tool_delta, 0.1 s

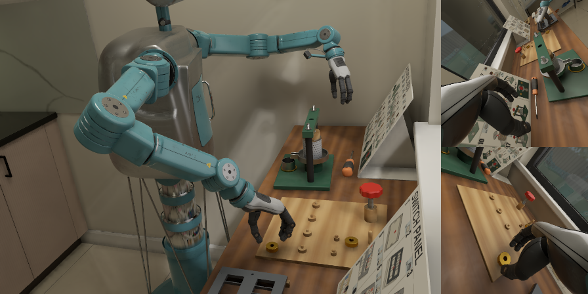R 47 626 895, 0 100 0, 99 0 12, 42, tips 15 18 124, 24 75 125, 6 75 125. L 361 477 1463, 0 100 0, -23 0 97, 58, tips 15 -10 125, 24 -83 125, 7 -83 126. Base. Camera 680, -5 39 92, 99 12 0

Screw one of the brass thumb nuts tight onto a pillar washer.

R500501509500500500498t500502500i500497500m500498500 L500500500500500500501t500500500i500500500m500500500 B500500500
